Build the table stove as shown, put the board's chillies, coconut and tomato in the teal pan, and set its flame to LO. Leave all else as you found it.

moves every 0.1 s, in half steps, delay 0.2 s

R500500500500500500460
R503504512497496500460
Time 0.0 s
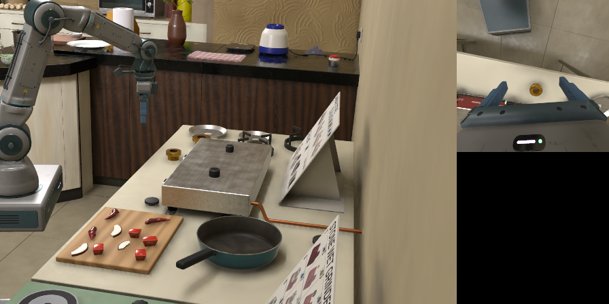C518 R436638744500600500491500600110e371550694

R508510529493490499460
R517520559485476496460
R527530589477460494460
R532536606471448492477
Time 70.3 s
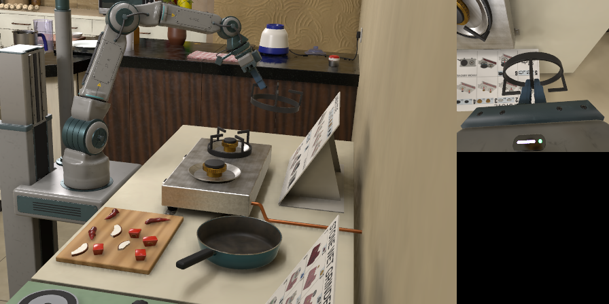C518 R535609750554584493513500599006e421554731

R417500382501540498500
R421508380500540500500
R426514381500538500500
R430518379498538499500
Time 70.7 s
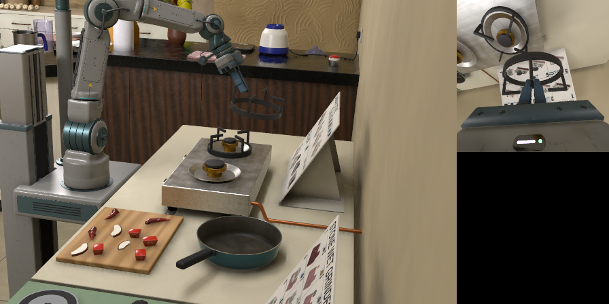C518 R518608726550584478541499591006e408547714

R432524379498536499500e469504390
R436530377498536499500e469508403
R441536378500534500500e467512419
R445540376500532500500e465512437
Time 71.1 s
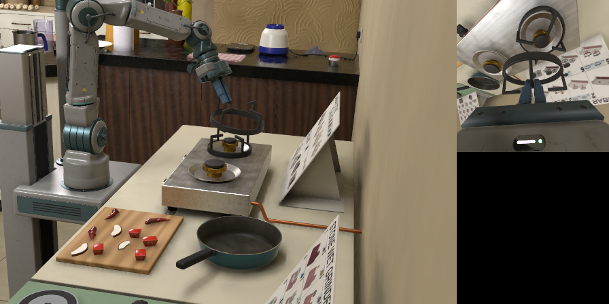C518 R503614699541584464566500575006e400547686

R450542382498528499500e466512453
R460544395498524499500e475508470
R469544413497520500500e484504485
R483546444497512500500
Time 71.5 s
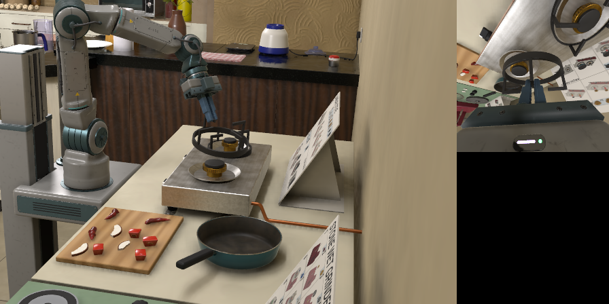C518 R494622677534584458579499561006e394549677

R491546473498506499500
R496540492
R497532498
R500518500
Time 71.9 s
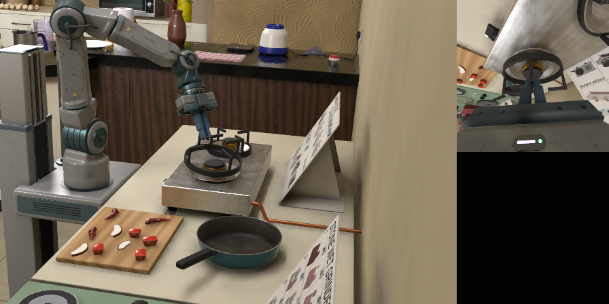C518 R491632667530584455584500555006e394548678

hold
R501502498502500501500
hold
hold
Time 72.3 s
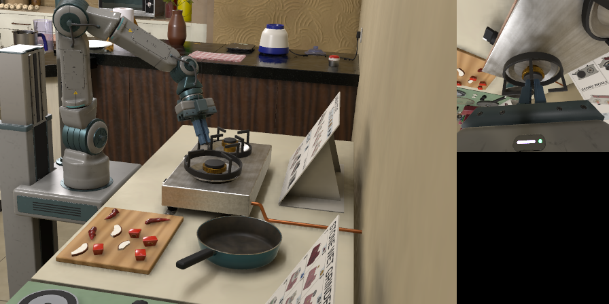C518 R490634667531583454584500555006e395548680

R502504497500500500500
R502506497495500496500
R505510494491500495500
R506512492488500493500
R504510495489500494500
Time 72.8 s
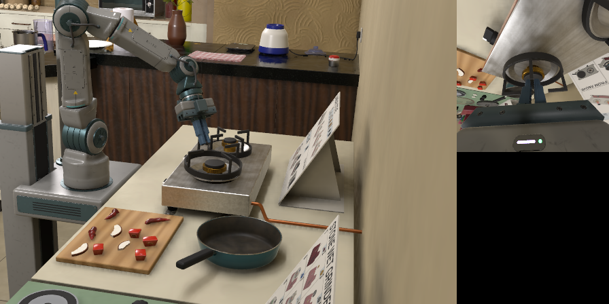C518 R490635668531583453583500555006e395548680

R501506498492500494500
R501506498494500495500
R502508501494500498500
R500510500
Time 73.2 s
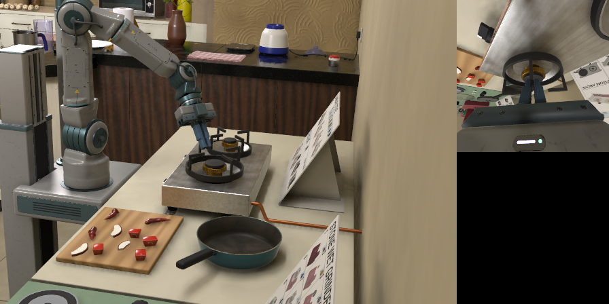C518 R491637666534578448584500555006e396547685

R500510500
R500510500
R500508500
R500508500
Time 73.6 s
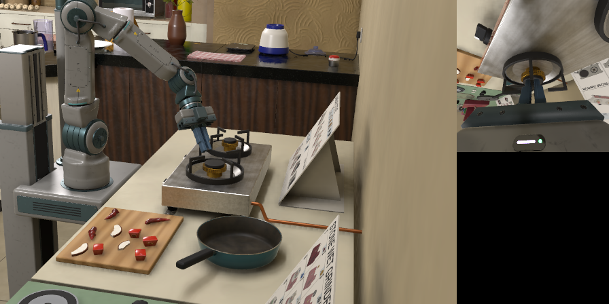C518 R492640666535577446584501555006e398547688

R499510502
R498510499
R500498500498500499500
R500498500500500500500
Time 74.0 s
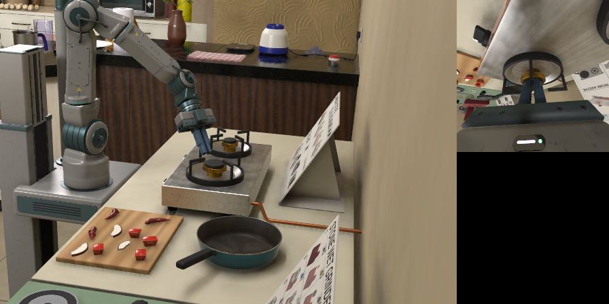C518 R492641666535576445584501555006e399546690

hold
hold
hold
hold
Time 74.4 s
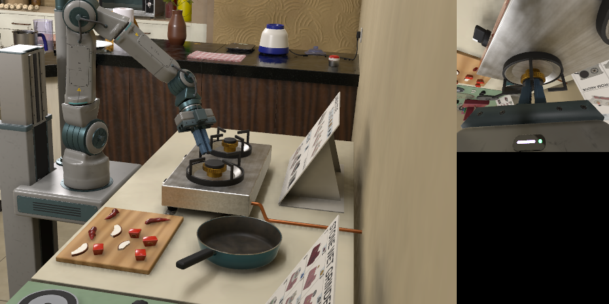C518 R492641666535576445584500555006e399546690

R498500499500500500518
R498498499
R498486499
R502474497
R520466488504502501500
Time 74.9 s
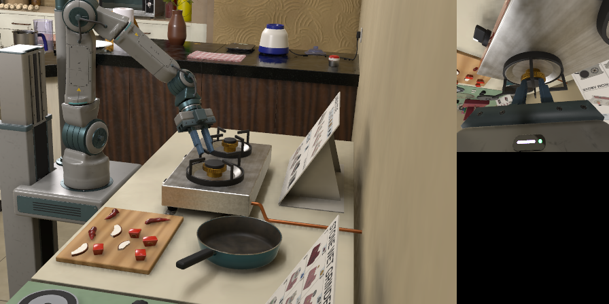C518 R491641666535576445584501555024e399546690

R541468474506506502500
R560474458512508504500
R570478446513510505500
R573480433515512504504e604514614
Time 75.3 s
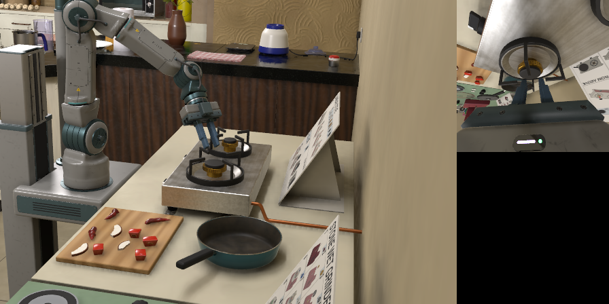C518 R498634661532579448585500552024e402546695

R569488425516514502500e615528580
R559496414520514503500e615534531
R547504407522514502500
R536512401524516501500
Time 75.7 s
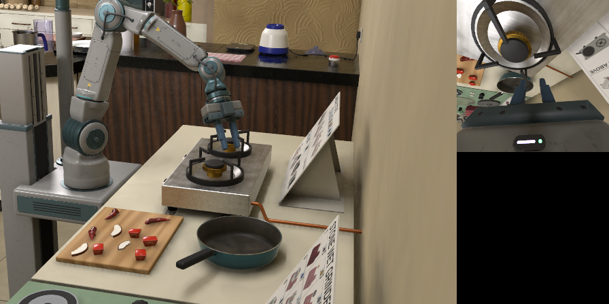C518 R512631646525586455590496543028e424551712

R514524391527518501500
R493532385528518499500
R469540387528520499500
R451546391530520498500
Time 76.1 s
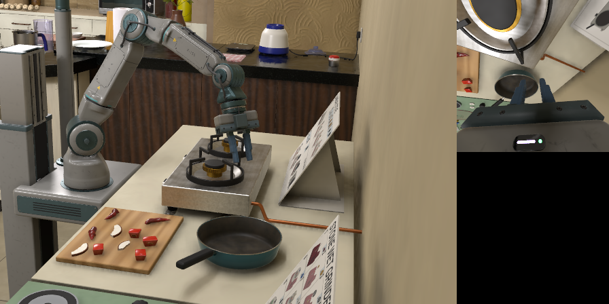C518 R517635628520592466594492533028e439556705

R436550400528520497500
R427550405526518495500
R423550410525518494500
R421552413524518496500
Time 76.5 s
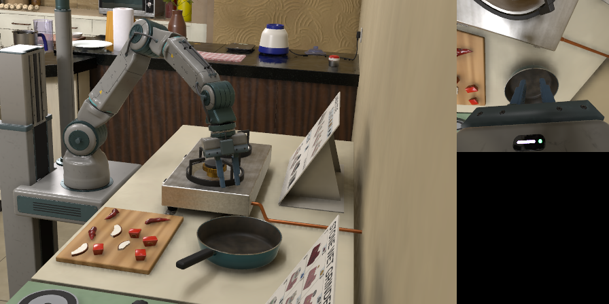C518 R505645604518597485598485515028e447563683

R427548418521516496500
R438540424516512495500e505534425
R458530440511508496500
R476518456506504499500
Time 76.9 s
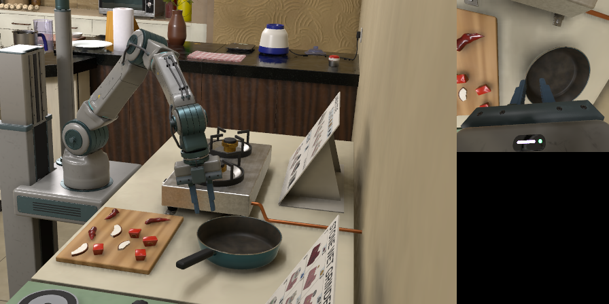C518 R492654589520598496598481503028e448567670

R493506477503502500500
hold
hold
R499500502
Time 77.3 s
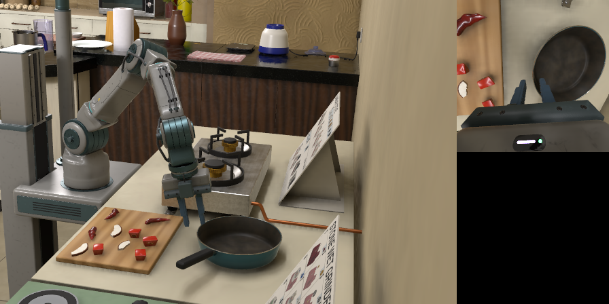C518 R487657581521598500598479499028e449572661

hold
R501500496500496500500
R505502481500488500500
R509508466500478500500
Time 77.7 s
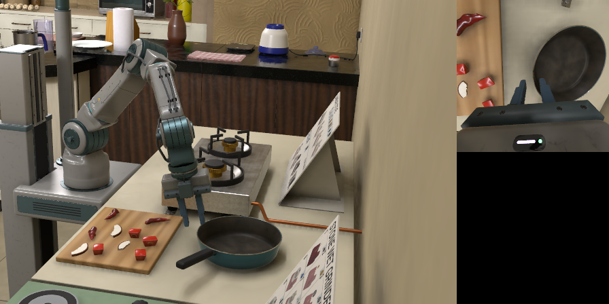C518 R487657581521598500598479499028e449572661

R513516457500464500500
R514522460500456500500
R511530473500460500500
R510536490500470500500
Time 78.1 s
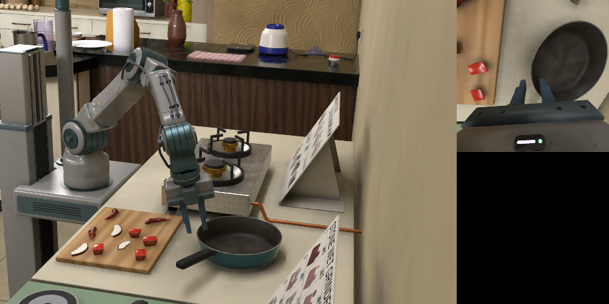C518 R489659575520598504596479518028e450577654

R510544500
R510548503
R508544503498500499500
R508532503498500499472
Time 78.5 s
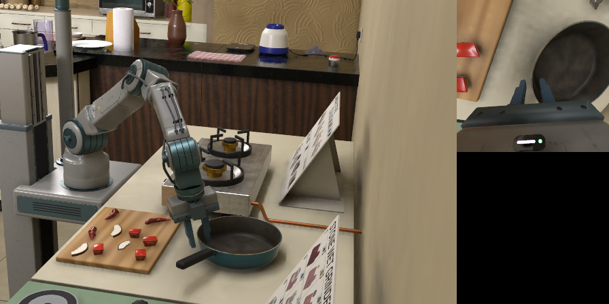C518 R492668572519598508592480534028e451585647

R503518502
R502506501
hold
hold
